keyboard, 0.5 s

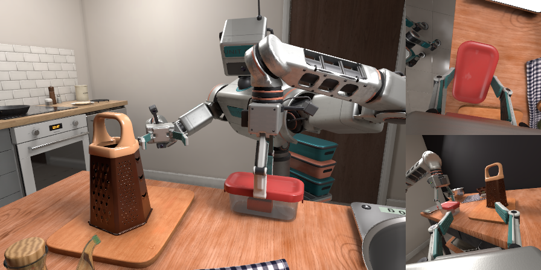R -119 207 785, 25 0 -97, -97 0 -25, 115. L 131 243 560, -1 100 0, -36 0 -93, 97. Camera 315, -1 23 97, 100 2 0

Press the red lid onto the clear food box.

L> f14 x9
